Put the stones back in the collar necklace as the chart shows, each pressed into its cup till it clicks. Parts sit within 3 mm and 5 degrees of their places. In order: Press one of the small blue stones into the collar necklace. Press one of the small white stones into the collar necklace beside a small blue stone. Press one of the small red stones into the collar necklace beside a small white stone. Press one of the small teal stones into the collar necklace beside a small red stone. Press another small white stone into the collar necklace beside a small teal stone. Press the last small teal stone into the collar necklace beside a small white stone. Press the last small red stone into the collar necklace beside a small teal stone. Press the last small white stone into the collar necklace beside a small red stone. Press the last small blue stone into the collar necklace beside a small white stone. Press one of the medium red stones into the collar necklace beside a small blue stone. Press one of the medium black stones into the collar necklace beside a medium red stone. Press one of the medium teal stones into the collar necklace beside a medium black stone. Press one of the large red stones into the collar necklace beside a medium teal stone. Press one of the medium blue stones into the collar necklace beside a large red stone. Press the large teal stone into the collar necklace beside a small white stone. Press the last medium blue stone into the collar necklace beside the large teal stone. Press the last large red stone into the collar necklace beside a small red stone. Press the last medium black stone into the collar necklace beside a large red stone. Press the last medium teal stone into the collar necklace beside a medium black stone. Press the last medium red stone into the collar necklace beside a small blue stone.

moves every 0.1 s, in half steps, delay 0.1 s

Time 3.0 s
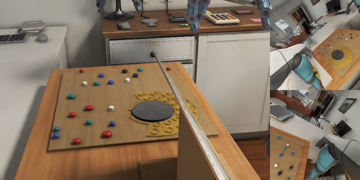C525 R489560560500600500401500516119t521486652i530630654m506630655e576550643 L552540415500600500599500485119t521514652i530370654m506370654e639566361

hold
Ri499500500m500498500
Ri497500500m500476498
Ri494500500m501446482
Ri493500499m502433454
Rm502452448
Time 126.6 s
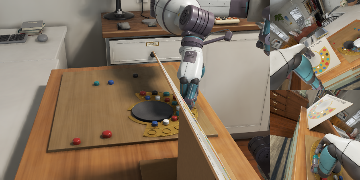C525 R542614466500600500460500408009t523536633i526575636m509556578e535565604 L574540384500600500599500512119t521514652i530370654m506370654e673567355

R497512495t502516494i503484491m500500501
R499514498t502517493i503483491e500500500
R498518499t502518492m500500499
R499522502m500500499
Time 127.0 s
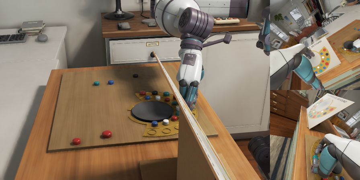C525 R542616465500600500461500408009t523536634i527574636m509556580e535566604 L574540383500600500599500512119t521514652i530370654m506370654e673566355

R499528502
R499528502
R498516501
R498506501
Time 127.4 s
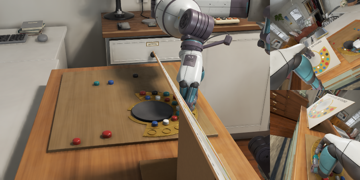C525 R542617465499600499460499408009t523536633i527575635m509556579e535567604 L575540384499600500599501512119t521514652i530370654m506370654e673567355

R498504501
R499504502
hold
hold
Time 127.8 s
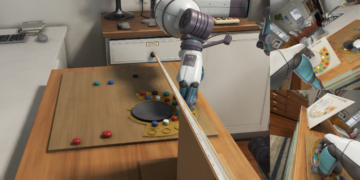C525 R542617465500600500461500408008t523536634i527574636m509556579e535566604 L574540383500600500599500512119t521514652i530370654m506370654e673567355

R498502501t502514495i503488494
R498498501t501505498i501496498
R499486502t500499500i500501500
R497472503
R481462516499504502500t499498500i499501500
R460464533500506500500t500497500i499506500m500499505e509474537
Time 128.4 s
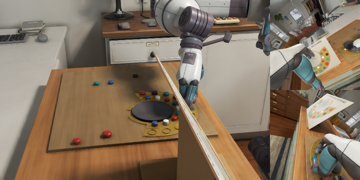C525 R541614466500600500460500408009t524536634i527575636m509556579e535565604 L574540383500600500599500512119t521514652i530370654m506370654e673566355

R436476554500508500500t500494500i499508499m500498509
R420488568500510500500i499509499m500498509
R414498575500510500500m500500508
R412498574500510500500t501500499m500501505e522504566
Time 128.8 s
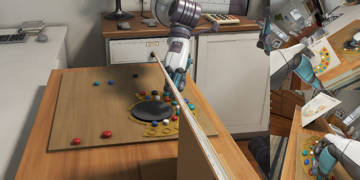C525 R530609475499600500456500410017t523531634i526583635m509554587e537562613 L574540383500600500599500512119t521514652i530370654m506370654e673567355

R414500575500510500500m500501504e523502562
R414500575500512500500t500501500e524502560
R414500575500510500500t500501500e522506551
R412500574500510500500e520506542
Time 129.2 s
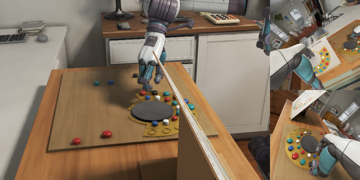C525 R513609490500600500449500414019t524531633i525585635m509554592e542564626 L574540383500600500599500512119t521514652i530370654m506370654e673567355

R413500572500510500500e519506538
R415500573500510500500e519506538
R415502573500510500500e517504531
R415502573501510502500e515504529
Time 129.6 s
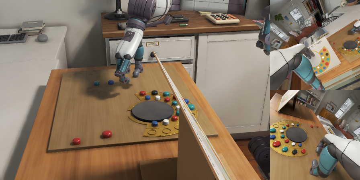C525 R496609505500600499444500417018t524531633i525585635m509554593e546565635 L574540384500600500599500512119t521514652i530370654m506370654e673567355

R426502563501510502500e513504522
R443508551500508500500e509506515
R466514528
R487522511
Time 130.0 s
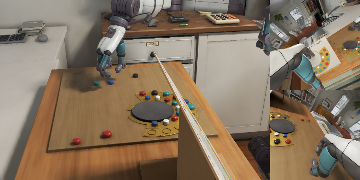C525 R481610518500600500439500421018t524531633i525585635m509554593e549566640 L574540384500600500599500512119t521514652i530370654m506370654e673566355

R498520499501500502500
R500512500
hold
hold
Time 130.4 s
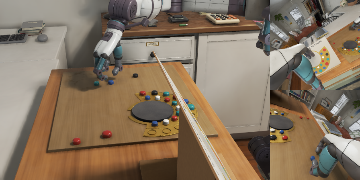C525 R479613519500600500438500421018t524531633i525585635m509554593e549568640 L574540383500600500599500512119t521514652i530370654m506370654e673567355

hold
R501514496t500503500i500497500
R502526492t500505500i501495500
R502530492
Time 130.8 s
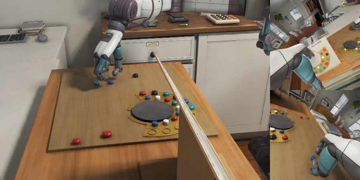C525 R479615519500600500438500422016t524532633i525584635m509554593e549568640 L574540384500600500599500512119t521514652i530370654m506370654e673566355

R501518496i501495500
Ri500495500
Rt500501500i500495500
R500500500t500502500i500495500
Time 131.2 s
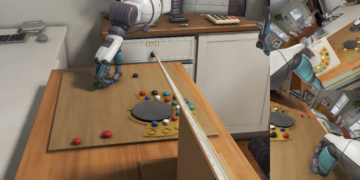C525 R479618518500600500438500421009t524536633i526577635m509554593e549570640 L574540384500600500599500512119t521514652i530370654m506370654e673566355

Rt500503500i501495500
Rt500503500i501495500
Rt500504500i501495500
Rt500501499i500499499
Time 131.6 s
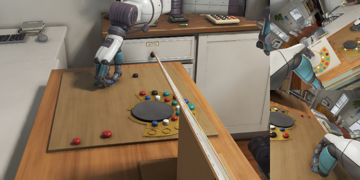C525 R479618518500600500438500421005t524538634i527573636m509554593e549570640 L574540383500600500599500512119t521514652i530370654m506370654e673566355

R500500500t500503498i500497498m500500497
R500492500t501504497i501496497m500499496
R503480497t501506498i501494498
R519468482500502500500m500500496
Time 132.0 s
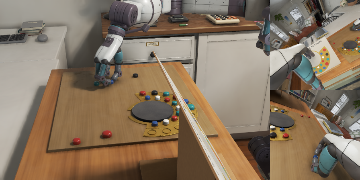C525 R479617518500600500438500421004t524539633i527573635m509554590e549570640 L574540384500600500599500512119t521514652i530370654m506370654e673567355

R539462463500504500500t500505499i500495498m500500496e491472485
R561470439500506500500t500503499i500497498m500500496e487472478
R575484425500506500500t500504499i501496498m500500496e482480466
R584498416500506500500m500500496e477492455
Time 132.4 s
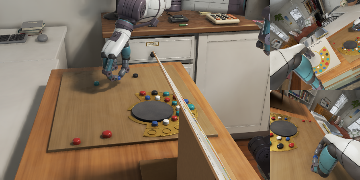C525 R488611510500600500436499423004t524539633i527572636m509554585e547566637 L574540384500600500599500512119t521514652i530370654m506370654e673566355

R584498414500506500500t500505498i501495497e476488450
R584502414501506498500m500501497e472490439
R584500414501506498500i501494497e473488437
R586502415500506500500m500501498
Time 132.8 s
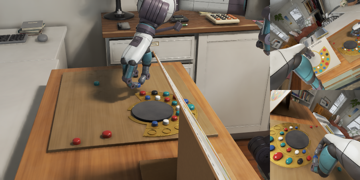C525 R505611493500600500432500426004t524539634i527572636m509555581e542563627 L574540384500600500599500512119t521514652i530370654m506370654e673566355

R586500417500508500500m500501498
R586500417500506500500
R584500414500506500500e476486411
R584500414500506500500e478484401
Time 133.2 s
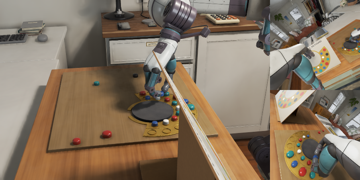C525 R522611476500600500429500430005t524539634i527572636m509556579e537562613 L574540384500600500599500512119t521514652i530370654m506370654e673566355

R584500416502506501500e481486398
R574502428500506500500e487494408
R556504442500504500500e492490428
R534512465e496502453
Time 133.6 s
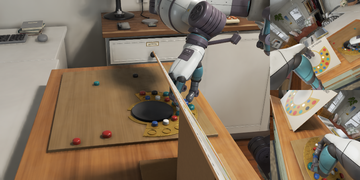C525 R538611460500600500426500433005t524539634i527572636m509556578e533560593 L574540383500600500599500512119t521514652i530370654m506370654e673566355

R514516485e498510477
R502518499t501505498i501495497e499514496
R499510502t501503499i501496498m500500501e500508500
R499506502i500497498m500499503e501502504
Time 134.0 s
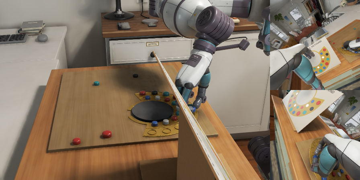C525 R541614457500600500426500433005t524539634i527572636m509556578e533561587 L574540384500600500599500512119t521514652i530370654m506370654e673567355

R500502500m500499504
R500500500500502500500m500499504
Rm500500503
hold
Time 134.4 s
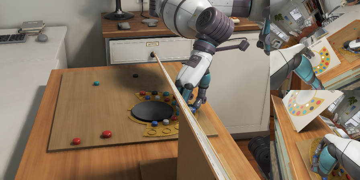C525 R541614457500600500425500434005t525539634i527573636m509555583e533561587 L574540383500600500599500512119t521514652i530370654m506370654e673566355

hold
R499504498t500505498i501495497m500500501
R497510495t500507497i501493496m500500499
R497514495i501492496m500500497
R499514498t501508497
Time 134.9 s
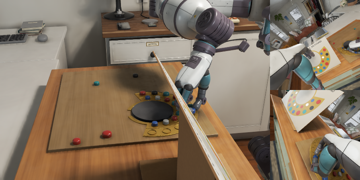C525 R541615457500600500425500434005t524539634i527573636m509555584e533561587 L574540384500600500599500512119t521514652i530370654m506370654e673566355

R500518500m500500497
R502522501m500501497
R500528500t501509497i502490496
Rt501511496i502489495
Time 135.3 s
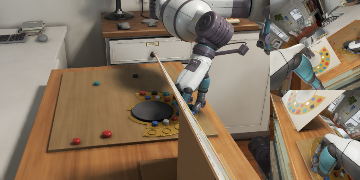C525 R540617456499600500425499434005t524539633i527573635m509555580e533563587 L575540384500600500599500512119t521514652i530370654m506370654e673566355

R500514500t501512496i502487495
R502500501t501514495i502486494
R502498501t502516494i503485493
Ri503484492
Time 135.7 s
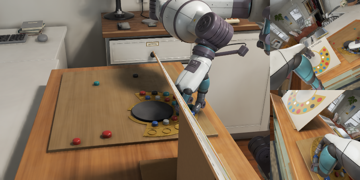C525 R540617456500600500425500434005t524539633i527573636m509556579e533564587 L574540384500600500599500512119t521514652i530370654m506370654e673567355

Ri503484491
hold
hold
R500500500t501508497i502491496
R500496500t500501500i500499500
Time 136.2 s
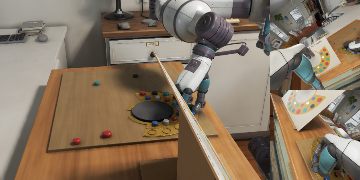C525 R540617456500600500425500434005t524539634i527573636m509556579e533564587 L574540383500600500599500512119t521514652i530370654m506370654e673566355

R500484500t500499500i500501500e500486500
R496472499e501478498
R475462492t500498500i500502500e501474496
R449462483t500496500i499506500m500499506e502478494
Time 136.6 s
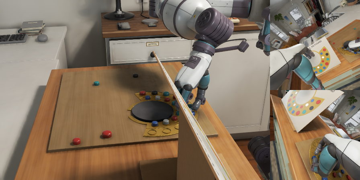C525 R540613456500600500425500434006t524539634i527574636m509556579e533561587 L574540384500600500599500512119t521514652i530370654m506370654e673567355

R419472471t500493500i499508499m500498509e500490484
R398486461t500491501i499510499m500498509e498500475
R387498458t500492500i499509499m500500507e498508468
R385498458t500496500m500501505e499508465
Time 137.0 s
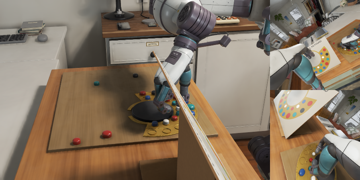C525 R523609450500600501425501434017t524531634i526583635m509554588e533559583 L574540384500600500599500512119t521514652i530370654m506370654e673567355

R387498458t500499499e500508461
R386500460m500500502e500510459
R385500458497500503500e502508453
R386502460e502512445
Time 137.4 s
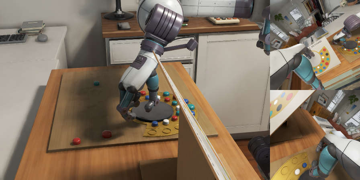C525 R501608442501600501425501434022t524528633i525587635m509554592e533560575 L574540384500600500599500512119t521514652i530370654m506370654e673566355

R402504464e503510447
R423510472e504510453
R455516482
R481522493
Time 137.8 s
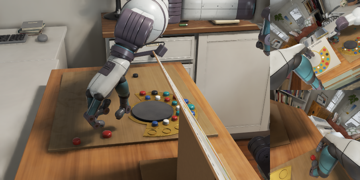C525 R483610435501600500425501434022t524528633i525587635m509554592e533562564 L574540383500600500599500512119t521514652i530370654m506370654e673566355

R496520499
R498512501
hold
hold
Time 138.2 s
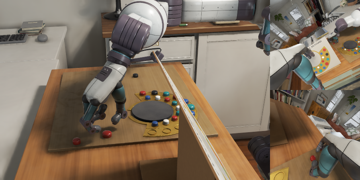C525 R481613435500600500425500434022t524528633i525587635m509554592e534564563 L574540384500600500599500512119t521514652i530370654m506370654e673567355

hold
R501514496t500502500i500498500
R500528494t500505500i500495500
R500530494
R499518498i500495500
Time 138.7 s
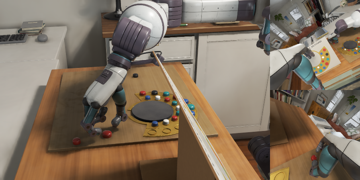C525 R481615434500600500425500434019t524530633i525585635m509554592e534566562 L574540384500600500599500512119t521514652i530370654m506370654e673567355

R500506500t500502500i500495500
Ri500495500
Rt500502500i500495500
Rt500503500i500495500
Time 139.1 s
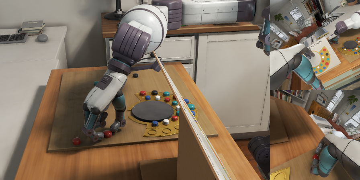C525 R481618434500600500425500434012t524534633i526579635m509554592e534567562 L574540384500600500599500512119t521514652i530370654m506370654e673567355

Rt500504500i500495500
Rt500504500i501495500
Rt500500499i500499499
R500500500t501502498i501497498m500500498
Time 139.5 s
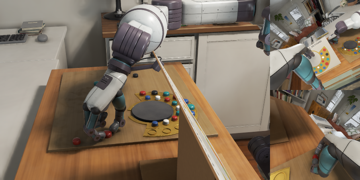C525 R481618434500600500425500434008t524536634i526575636m509554592e534567562 L574540383500600500599500512119t521514652i530370654m506370654e673567355

R500492500t501503498i501496497m500499496
R504480501t501505498i501495498
R521468506500504500500t500506498i501494498m500500496e499476510
R546464512500508500500m500500496e498470522
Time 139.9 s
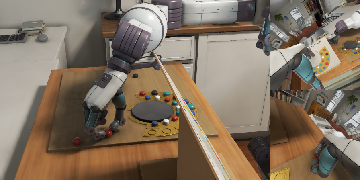C525 R481616434500600500425500434008t525536633i527575635m509554589e534566562 L574540383500600500599500512119t521514652i530370654m506370654e673567355

R575472520500510500500t500505499i501495498m500500496e497472534
R595488525501512498500t500505498i501494497m500500496e497480536
R605498527501514498500m500500496e498482532
R607500526502514499500m500500496
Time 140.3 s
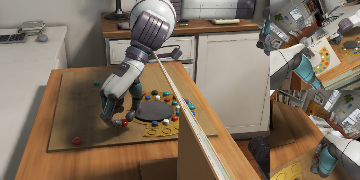C525 R494611437499600499421499439008t524536634i527575636m509554584e533561568 L574540384500600500599500512119t521514652i530370654m506370654e673567355

R606502528502514499500
R606502528502514499500m500501498e500488515
R606502528502514499500e500488506
R605502525502514499500e501488498
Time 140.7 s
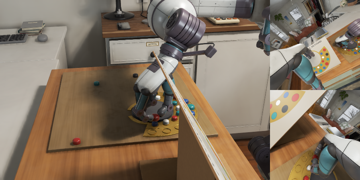C525 R516611443499600499415499447008t524536634i527575636m509554580e533559573 L574540383500600500599500512119t521514652i530370654m506370654e673567355

R591504522502512499500m500501499e501490498
R572504519502508499500
R545512512
R522522504503502497500
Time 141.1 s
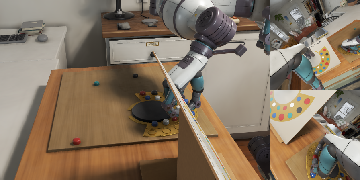C525 R534611447498600499411498454008t524536634i527575636m509555579e533557574 L574540383500600500599500512119t521514652i530370654m506370654e673566355

R504520499
R498510499t500504499i500496498
R500504500t500503499i500497498m500500502
Rm500499503
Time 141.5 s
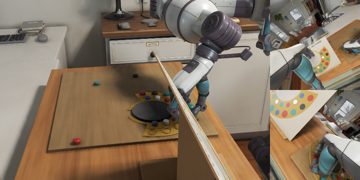C525 R536614448500600500411500455009t524536634i527575636m509556579e533559573 L574540383500600500599500512119t521514652i530370654m506370654e673567355

Rm500499504
Rm500499503
hold
R498502499t501505498i501495498m500500502
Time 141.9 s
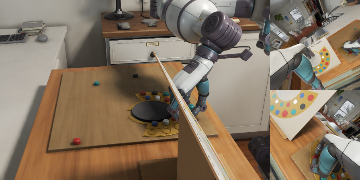C525 R537614448500600500411500455008t524536634i527575636m509554583e533559573 L574540384500600500599500512119t521514652i530370654m506370654e673566355

R499504496t501507497i501493497m500501499
R499508496t501508497m500501497
R501512496i502492497
R500516500m500500497
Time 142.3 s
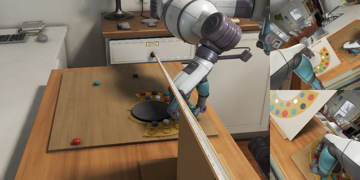C525 R536615447500600500411500455008t524536634i527575636m509555583e533560572 L574540384500600500599500512119t521514652i530370654m506370654e673566355

R500522500
R500526500t501509497i501491496m500501498e499506502
R500528500t501511496i501490495e499510498
R500520500t501512496i501488494e499508498
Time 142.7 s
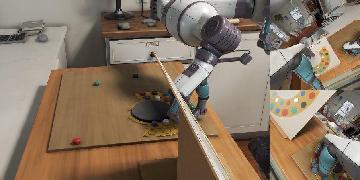C525 R536617447500600500411500455008t524536633i527575636m509555580e533561572 L575540384500600500599500512119t521514652i530370654m506370654e673566355

R498508499t502513496i502486494e499502502
R498500499t502515495i503484493
Rt502516494i503483492
Rt502517493
